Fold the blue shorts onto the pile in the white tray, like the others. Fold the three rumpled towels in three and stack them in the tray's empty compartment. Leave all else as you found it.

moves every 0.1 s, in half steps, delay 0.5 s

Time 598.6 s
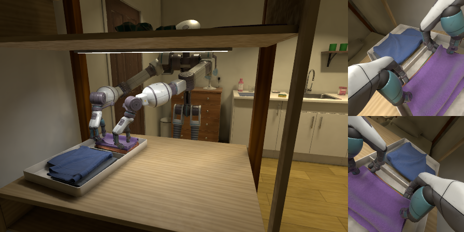C516 R380621550511596525475527407031t521532653i530583655m506584654e387562675 L422621530511596525565474572031t522467653i530416654m506416655e523536602

R495448513484498506500 L512446508486498508500e567462466
R496446517484498506500 L516444512484498506500
R499444520484498506500 L519442515484498506500
R501442521484498506500 L526442517486498508500
R510440529486500505500 L539438519487498507500
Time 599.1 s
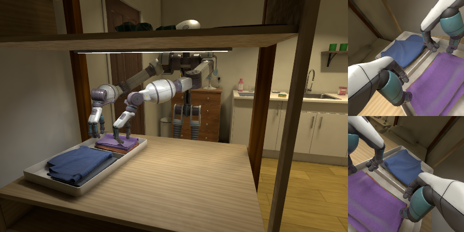C516 R378613549506599514475515404031t521532653i530583655m506584654e383561681 L423612529506599514564486575031t522467653i530416654m506416655e538531594

R517438536489500502500 L553436522490498504500e580458481
R521434540490500504500 L558434525490498504500e581456482
R522432542490502504500 L558432525490500504500e581458488
R524436543490502504500 L560436527491500502500e578466490
R518438540491502502500 L556438522493498504500e571468494
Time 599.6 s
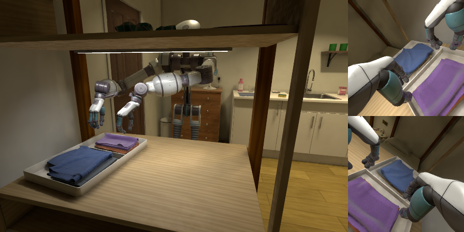C516 R377599552500600500476500403031t521532653i530583655m506584654e377559691 L427598531500600500564500577031t522467653i530416654m506416655e552523588

R512462525496500501500 L535460514
L513488505500500500500
R499504499
hold
hold
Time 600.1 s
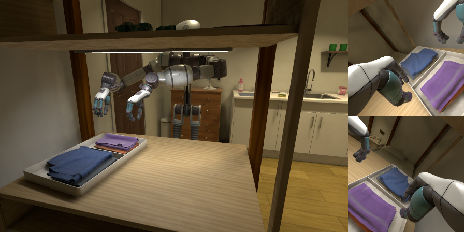C516 R383581563495599489475488404031t521532653i530583655m506584654e370553706 L443579538495599488562512577031t522467653i530416654m506416655e578511583

hold
L504496502
R501498501
hold
L499500499
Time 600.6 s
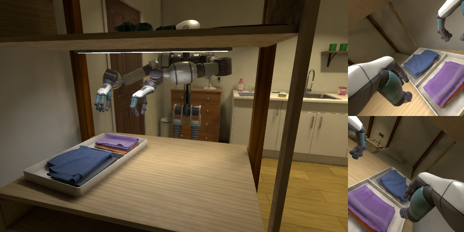C516 R384578565495599488475487404031t521532653i530583655m506584654e369553707 L446576539494599488562513578031t522467653i530416654m506416655e579510583

hold
hold
R525496521499498501500t500496500i500504500m500504500 L533500513500502500500t500504500i500496500m500496500
R551496540497496500500t500493500i500508500m500507500 L567500523499504501500t500508500i500493500m500493500
R564494552t500490500i500510500m500510500 L588500528t500510500i500490500m500490500e593498507
